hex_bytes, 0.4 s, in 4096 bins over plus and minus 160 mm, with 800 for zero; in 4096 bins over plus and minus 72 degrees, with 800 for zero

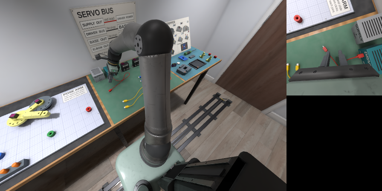R -236 455 509, -38 91 -16, -39 0 92, 27. Camera 526, 0 78 62, 100 0 0

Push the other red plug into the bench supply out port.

7F56FE87A92E7FB54FC19
